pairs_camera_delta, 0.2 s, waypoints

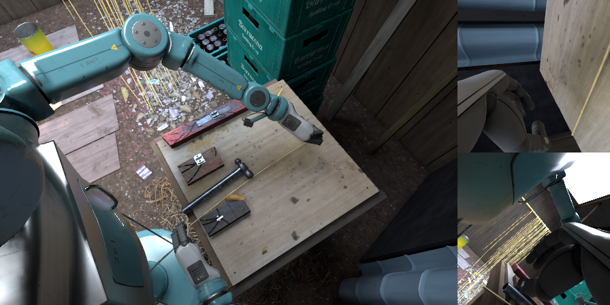R -109 207 693, -26 -32 91, -42 -81 -40, 25, tips 15 27 124, 21 67 125, 4 67 125. L 243 -67 808, 66 -6 75, -57 -69 45, 12, tips 17 -28 106, 18 -66 108, 6 -44 74. Camera 785, -3 -44 -90

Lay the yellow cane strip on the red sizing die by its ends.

R: position x=-4 y=-4 z=+12 rotation rx=+0.1 ry=+1.2 rz=-1.1 grip=+1 thumb thumb_x=+0 thumb_y=+0 thumb_z=+0 index index_x=+0 index_y=+0 index_z=+0 middle middle_x=+0 middle_y=+0 middle_z=+0 | L: position x=+4 y=+6 z=+14 rotation rx=+2.3 ry=-0.7 rz=+0.8 grip=-1 thumb thumb_x=+0 thumb_y=+0 thumb_z=+0 index index_x=-1 index_y=+0 index_z=+0 middle middle_x=+1 middle_y=+0 middle_z=+0
